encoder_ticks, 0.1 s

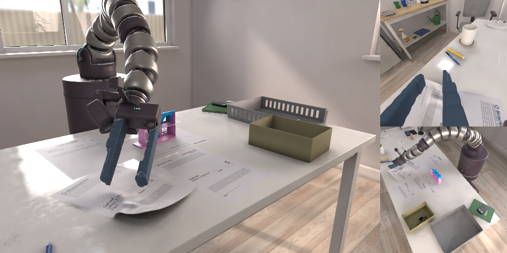R joints -11 22 17 15 -96 10 -81, 802 -316 97, 51 -61 -60, -73 -68 6, 55. Torso joints 115. Camera 1323 -534 381, -73 61 -31, 64 77 0
1924,2295,2246,2217,954,2166,1123,55,115

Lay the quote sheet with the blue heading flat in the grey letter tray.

1917,2314,2210,2194,1109,2204,1106,55,115
